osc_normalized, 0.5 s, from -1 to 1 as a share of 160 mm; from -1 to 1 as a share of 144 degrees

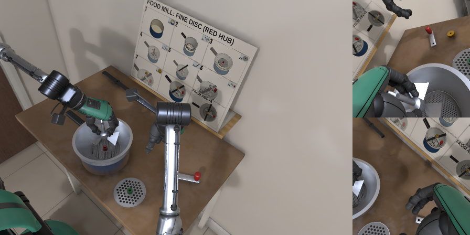R 468 -188 219, -33 15 -93, 91 33 -26, 40, tips 15 19 124, 24 74 125, 7 74 126, -10 40 66, -22 39 60. L 430 -1 142, 2 1 -100, -76 65 -1, 16, tips 15 -31 124, 24 -63 125, 6 -62 124, -10 -43 56, -22 -41 51. Base. Camera 152 -478 804, 55 39 -74, 65 -75 10

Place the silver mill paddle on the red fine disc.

[0.000, 0.000, 0.000, 0.000, 0.000, 0.000, 0.17, 0.000, 0.000, 0.000, 0.000, 0.000, 0.000, 0.000, 0.000, 0.000, 0.000, 0.000, 0.000, 0.000, 0.000, 0.000, -0.021, 0.008, -0.203, 0.000, -0.001, -0.013, 0.97, 0.000, 0.000, 0.000, 0.000, 0.000, 0.000, 0.000, 0.000, 0.000, 0.000, 0.000, 0.000, 0.000, 0.000, 0.000, 0.000, 0.000, 0.000]
